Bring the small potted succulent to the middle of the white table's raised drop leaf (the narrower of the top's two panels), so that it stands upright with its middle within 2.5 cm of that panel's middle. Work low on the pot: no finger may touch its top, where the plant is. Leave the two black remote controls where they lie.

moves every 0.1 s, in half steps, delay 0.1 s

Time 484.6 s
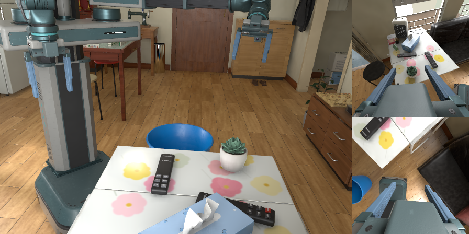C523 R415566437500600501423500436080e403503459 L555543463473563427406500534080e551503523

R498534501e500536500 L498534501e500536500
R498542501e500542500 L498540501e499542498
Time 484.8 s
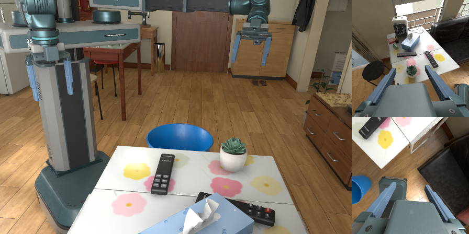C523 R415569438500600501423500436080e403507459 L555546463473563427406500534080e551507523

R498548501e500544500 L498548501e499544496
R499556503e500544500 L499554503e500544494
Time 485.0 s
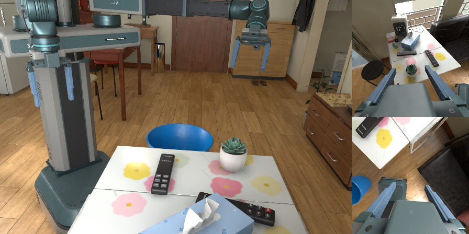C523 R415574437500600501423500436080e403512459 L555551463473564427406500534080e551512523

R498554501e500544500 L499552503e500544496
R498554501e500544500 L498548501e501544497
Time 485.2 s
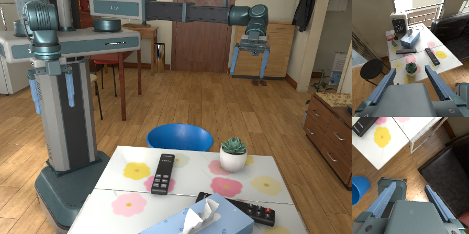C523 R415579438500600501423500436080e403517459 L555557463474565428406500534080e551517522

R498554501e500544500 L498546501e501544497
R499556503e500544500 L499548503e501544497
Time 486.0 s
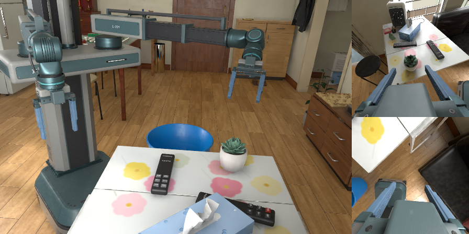C523 R415599437500600501423500436080e403537459 L555577463474565428406500534080e551537522

R499556503e500544500 L499548503e499544498
R499556503e500544500 L498548501e499544498
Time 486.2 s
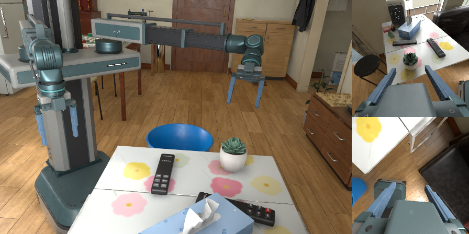C523 R415604437500600500423500436080e403542459 L555582463474565428406500534080e551542522

R498554501e500544500 L498546501e499544498
R498554501e500544500 L498544501e500544500
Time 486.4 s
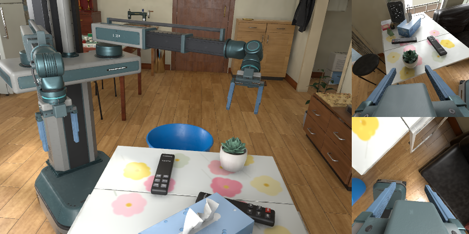C523 R415609438500600501423500436080e403547459 L555587463474565429406500534080e551547522

R498556501e500544500 L498548501e499544498
R500554500e500544500 L498546501e499544498
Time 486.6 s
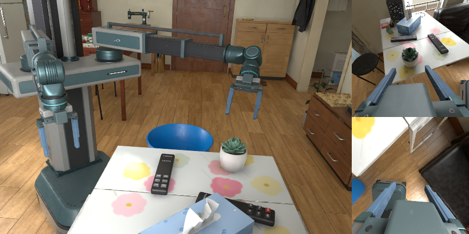C523 R415614438500600501423500436080e403552459 L555592463474565428406500534080e551552522

R500554500e502544499 L498546501e500544500
R499556503e500544500 L501548502e502544499
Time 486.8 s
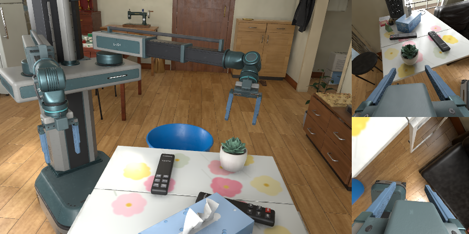C523 R415619437500600501423500436080e403557459 L555597463474565428406500534080e551557522

R499552503e500544500 L501546502e502544499
R498554501e500544500 L499546503e500544500
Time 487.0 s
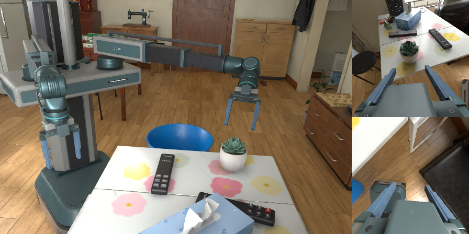C523 R415624438500600501423500436080e403562459 L555602463474565429406500534080e551562522

R500554500e500544500 L498546501e499544498
R498552501e500544500 L498544501e499544498
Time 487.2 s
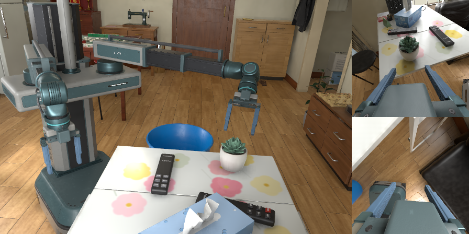C523 R415629438500600501423500436080e403567459 L555607463474565428406500534080e551567522

R498546501e500544500 L498540501e501544502
R498536501e500540500 L499530503e501540504
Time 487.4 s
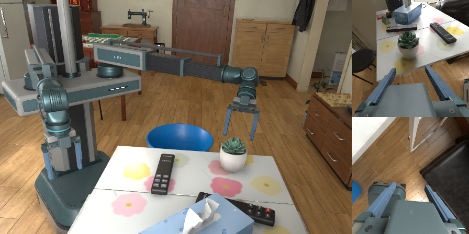C523 R415634438500600501423500436080e403572459 L555612463474564428406500534080e551572523

R500524500e500528500 L499520503e501528502
R501510502e500514500 L498510501e500514500
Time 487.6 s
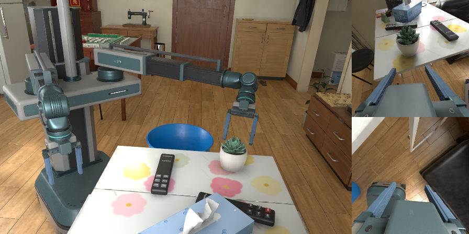C523 R415638437500600501423500436080e403576459 L555615463473563427406500534080e551576523

R499502503
hold
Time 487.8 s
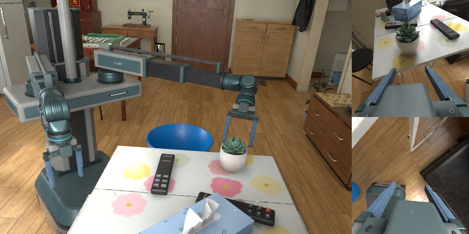C523 R415639438500600501423500436080e403576459 L555616463473563427406500534080e551576523

hold
L499496498
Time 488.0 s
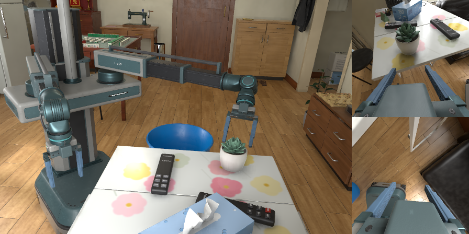C523 R415639438500600501423500436080e403576459 L555616463473563427406500534080e551576523

L496498489
L491500476504500499500
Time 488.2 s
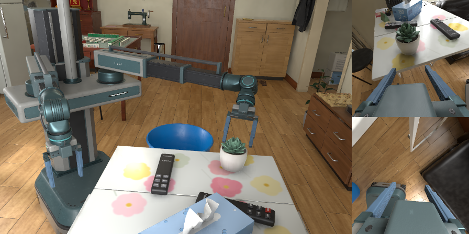C523 R415639438500600500423500436080e403576459 L555616462473563427406500534080e551576522

L486508458507500497500
L481514447511500496500
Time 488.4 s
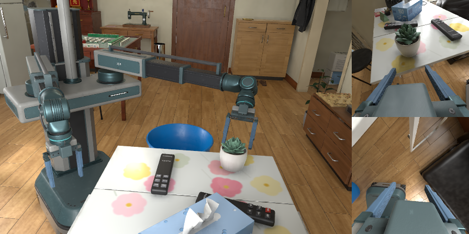C523 R415639438500600500423500436080e403576459 L554618458474565429406500534080e549576517

L479512442509500496500
L481506445506500498500
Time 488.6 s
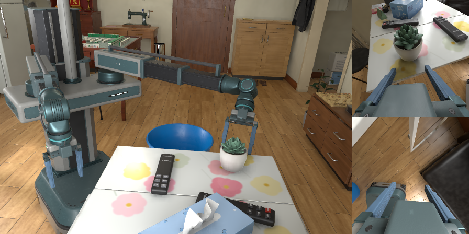C523 R415639438500600501423500436080e403576459 L551619451475568431406500534080e547576510

L482502455
L483498462
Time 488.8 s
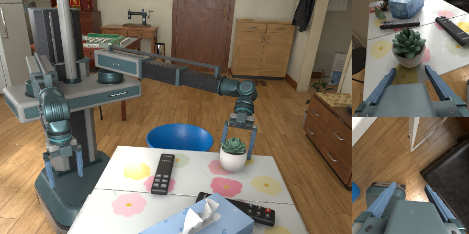C523 R415639438500600501423500436080e403576459 L550620446475569432406500535080e546576505

L488496468
L490496474500500500500
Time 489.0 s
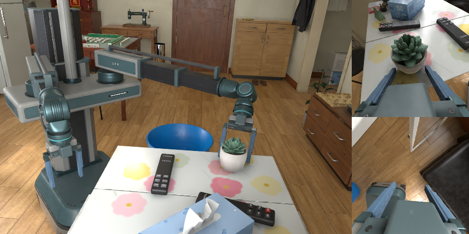C523 R415639438500600501423500436080e403576459 L548620442475569432406500535080e545576501

R500496500 L492496484
L494496491
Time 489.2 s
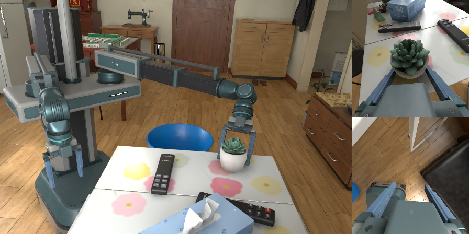C523 R415639438500600501423500436080e403576459 L547620440475569433406500535080e544576499

hold
hold
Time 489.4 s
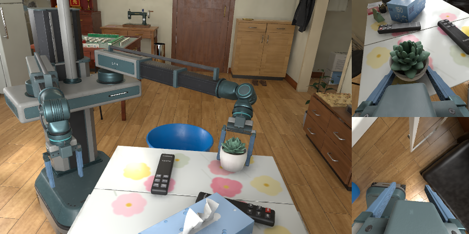C523 R415639437500600501423500436080e403576459 L547620439475569432406500534080e544576499

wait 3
L501496502
hold
hold
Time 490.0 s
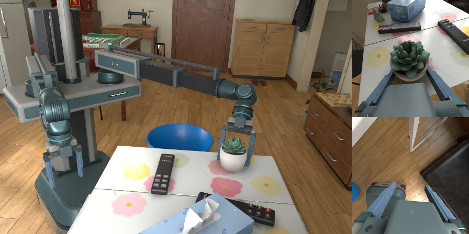C523 R415639437500600501423500436080e403576459 L547620439475569432406500534080e544576499

hold
L498496501500500500494
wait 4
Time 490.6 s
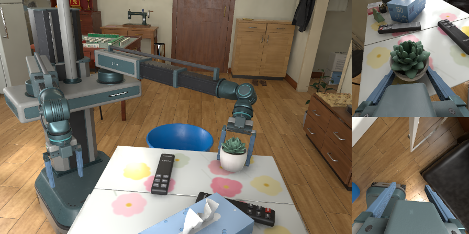C523 R415639437500600501423500436080e403576459 L547620439475569432406500534077e544576499

L501496502499500498494
hold
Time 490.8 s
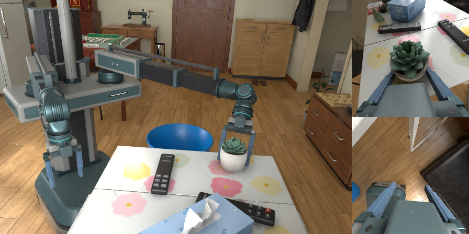C523 R415639437500600501423500436080e403576459 L547620439475569432406500534076e544576499

hold
L496496500
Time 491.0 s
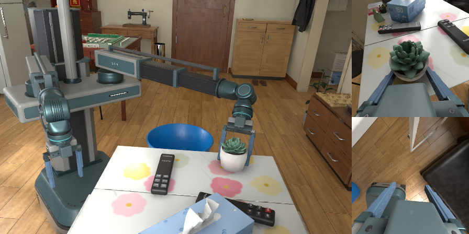C523 R415639437500600501423500436080e403576459 L547620439475569432406500534076e544576499

L487496499500502500500
L470496495499506498500
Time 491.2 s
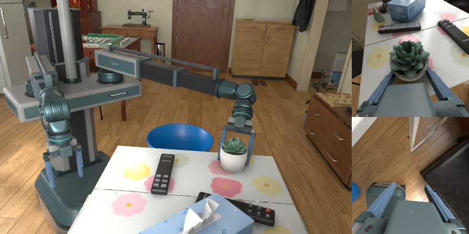C523 R415639438500600501423500436080e403576459 L546620439475569432406500535076e543576499

L451496491499508498500
L435496487500510500500
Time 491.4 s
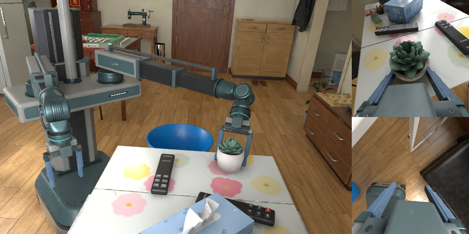C523 R415639438500600501423500436080e403576459 L542620438473569433407500538076e540576498

L425496484500512500500
L421496484500512500500
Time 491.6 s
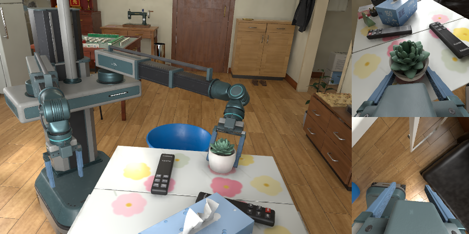C523 R415639438500600501423500436080e403576459 L534620436470569434409500542076e535576496

L423496485500512500500
L435496487499510498500
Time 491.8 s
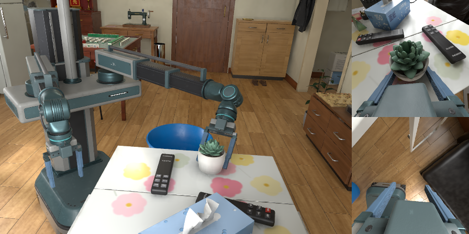C523 R415639438500600501423500436080e403576459 L525620435467569436411500546076e529576494

L449496490499508498500
L460496492500506500500
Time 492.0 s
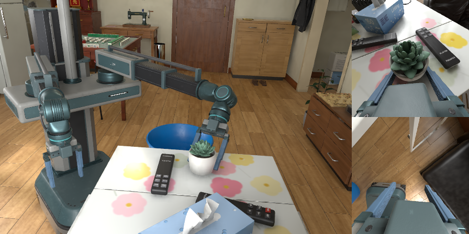C523 R415639438500600501423500436080e403576459 L520620433466569437412501548076e524576492

L474496495500504500500
L486496497500502500510
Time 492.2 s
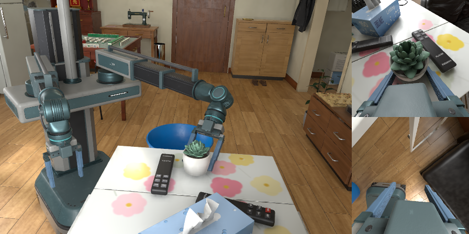C523 R415639437500600501423500436080e403576459 L517620433464569437413500550076e522576491

L493496498
hold
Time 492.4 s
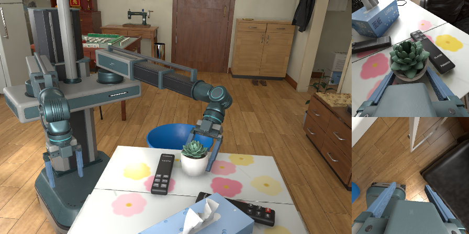C523 R415639437500600501423500436080e403576459 L516620432464569438413500550076e522576491

L498496501
hold
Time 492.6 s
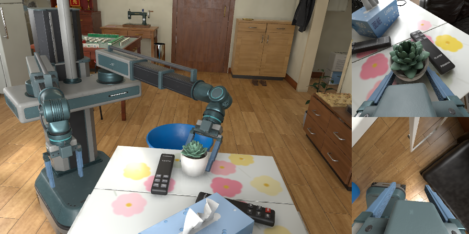C523 R415639437500600501423500436080e403576459 L516620432464569438413500550080e522576491

hold
hold
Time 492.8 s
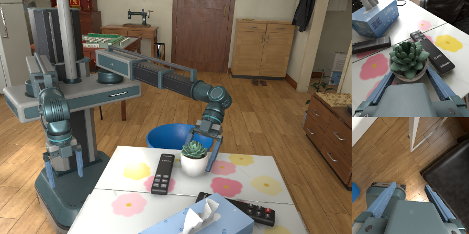C523 R415639437500600501423500436080e403576459 L516620432464569438413500550080e522576491

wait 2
L503496507
L508496516
L515494528
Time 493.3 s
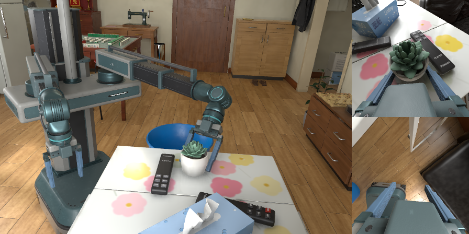C523 R415639437500600501423500436080e403576459 L516620433464569438413500550080e522576492

L522490541496500501500
L529480553491500504500
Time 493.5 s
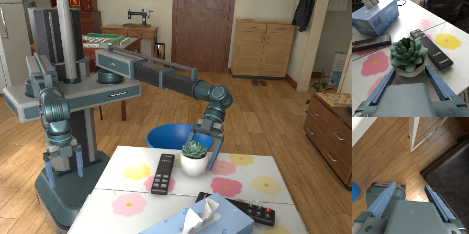C523 R415639437500600501423500436080e403576459 L518620437464569437413500550080e525576497

L532472559488502507500
L532466559485502510500
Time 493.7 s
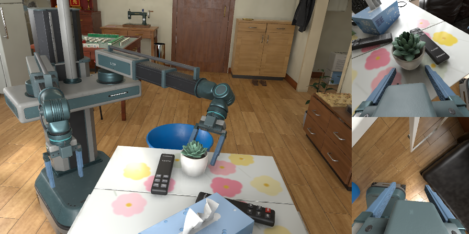C523 R415639437500600501423500436080e403576459 L522618443463566434413501550080e528576504

L530466555484500508500
L524472544488500507500
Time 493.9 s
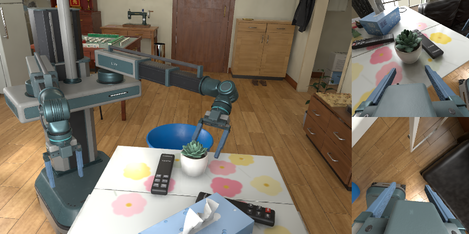C523 R415639437500600501423500436080e403576459 L525614449460560431414500550080e532576511

L515482528493500505500
L507490512
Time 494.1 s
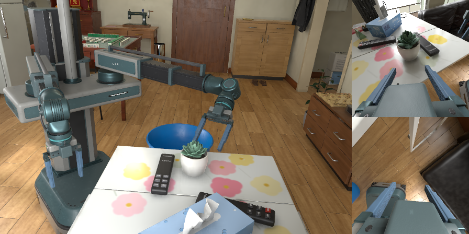C523 R415639438500600501423500436080e403576459 L528612453459557429414500550080e534576515

hold
hold
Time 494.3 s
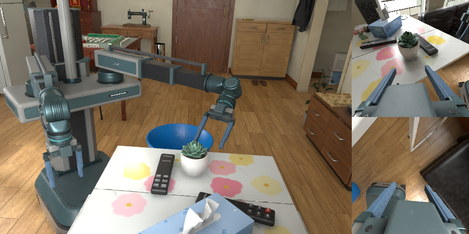C523 R415639437500600501423500436080e403576459 L528612454458556428414500550080e535576515

hold
hold
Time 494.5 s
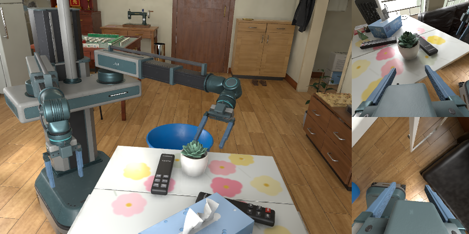C523 R415639437500600501423500436080e403576459 L528612454459556428414500550080e535576515

hold
hold
